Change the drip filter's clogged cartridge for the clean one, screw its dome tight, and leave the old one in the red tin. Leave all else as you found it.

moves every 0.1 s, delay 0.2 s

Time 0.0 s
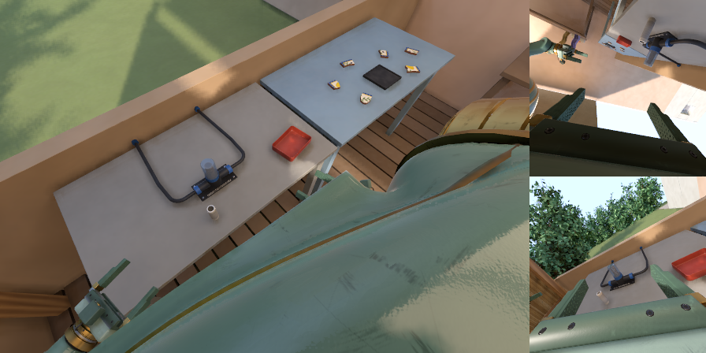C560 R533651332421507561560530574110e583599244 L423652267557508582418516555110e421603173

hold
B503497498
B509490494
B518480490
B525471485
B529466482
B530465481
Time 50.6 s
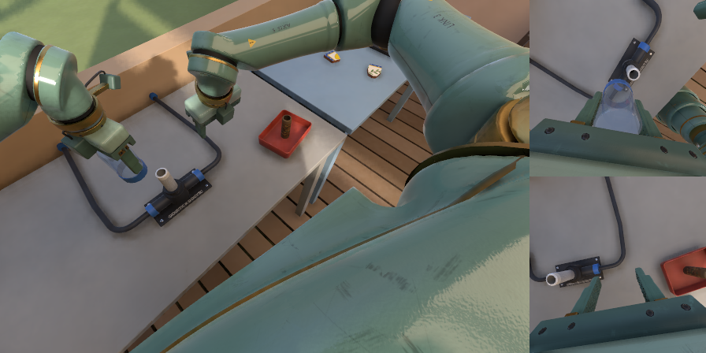C560 R471607351478595523573501568061e555543345 L429601317496600501589504456054e399550252

R528497529501510500500 L509510505500501499500
R520497521501508500500
R512498512
hold
hold
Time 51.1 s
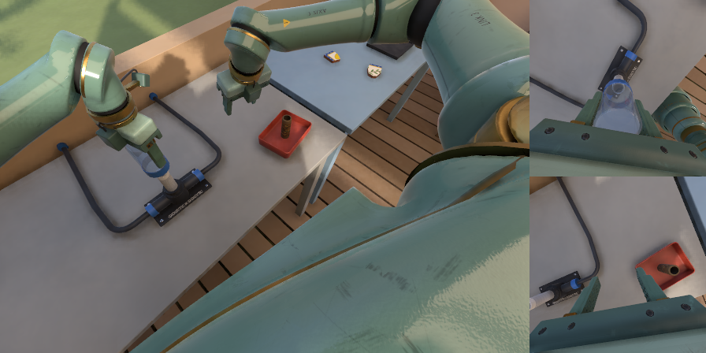C560 R484606365481594527583500556064e566542344 L435605321498600500589502454054e404552256

hold
R500499500500501500500
L501501499
L501507499
R500500499 L500514499
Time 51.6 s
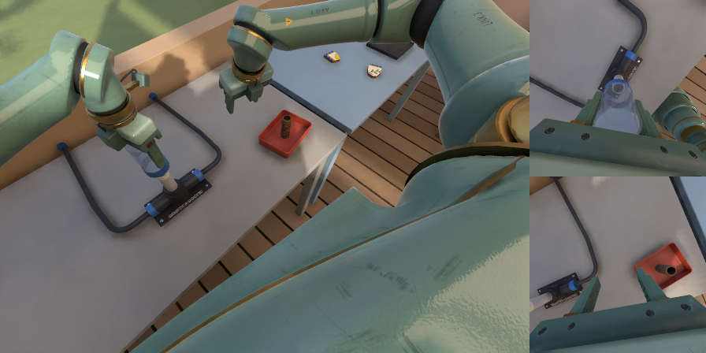C560 R485606365482594527584500555064e566542344 L435605321498600500589502454054e404552256

L500523500
L500529500
L500532499
L500531499
L501528499
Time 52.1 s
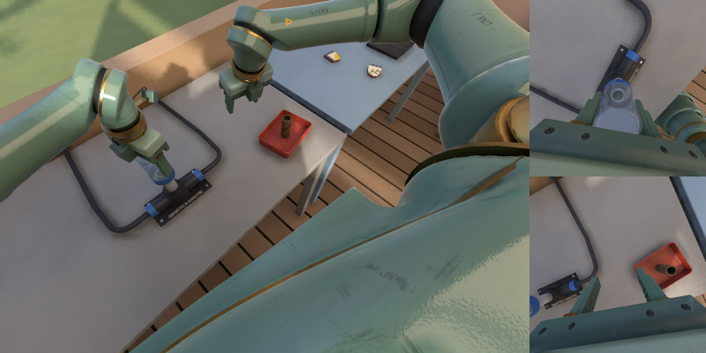C560 R485606365482594527584500555064e566542344 L435618321498600499589502454054e406559255

L501523500
L500517500
L500512499
L500506499
hold
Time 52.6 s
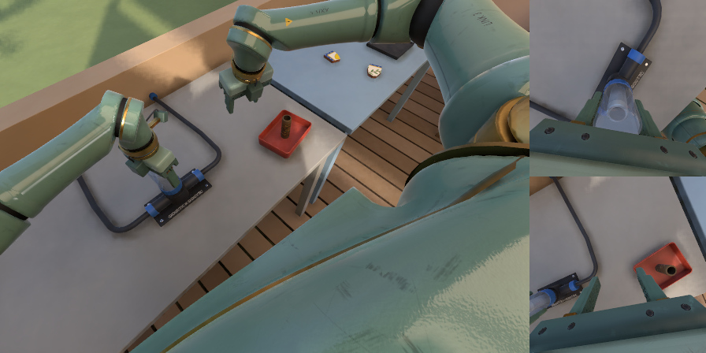C560 R485606365482594527584500555064e566542344 L435629320498600499589502454054e409565255

hold
L500501500500511500500
L500501500500525500500
L501501500500540500500
L501501500500551500500
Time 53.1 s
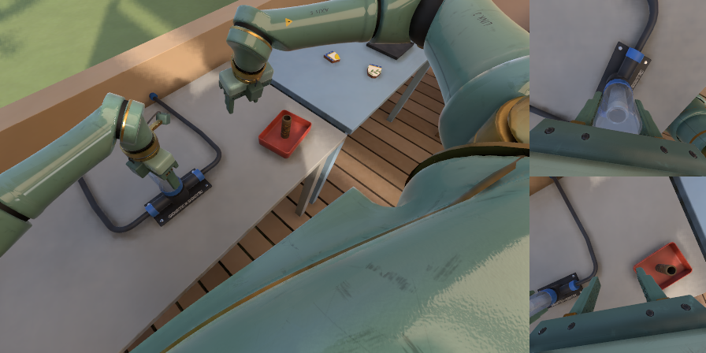C560 R485606365482594527584500555064e566542344 L434629321498600500580501440054e409564255

L501501500500556499500
L501501500499557499500
L501501500499558499500
L501501500499558499500
L501501499499558499500
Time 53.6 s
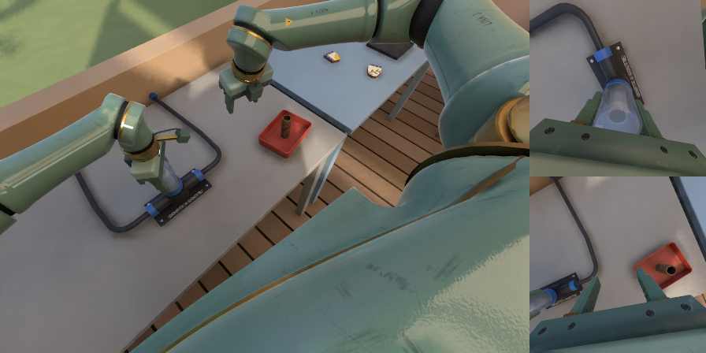C560 R485606365482594528584500555064e566542344 L434629321498600501494501400054e407559257

L501501499499558499500
L501501499499558499500
L501501499499557500500
L501501499499557500500
L501501499498557500500
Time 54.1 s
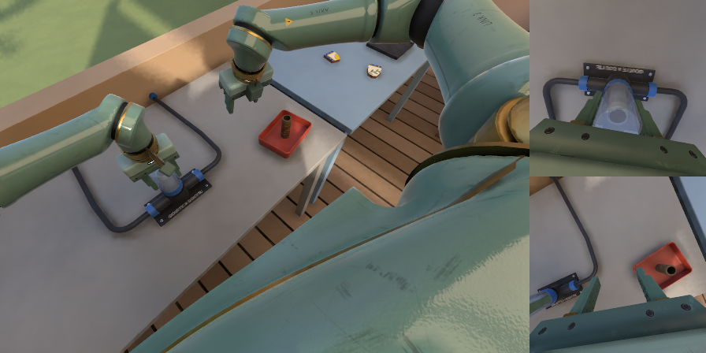C560 R485606365482594527584500555064e566542344 L434630321499600501411500455054e406553258

L501501499499558500500
L500501499499558500500
L500501499499557500500
L500501499499557500500
L500501499499557500500
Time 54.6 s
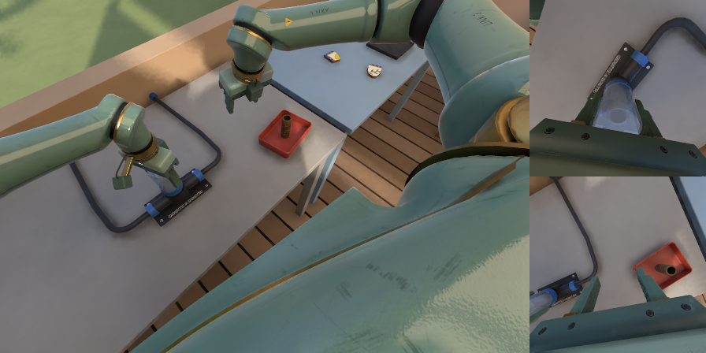C560 R485606365482594527584500555064e566542344 L435630321500600501417500555054e407549259

L500501499499557500500
L500501499499557500500
L500501500500557500500
L500501500500557500500
L500501500500557500500
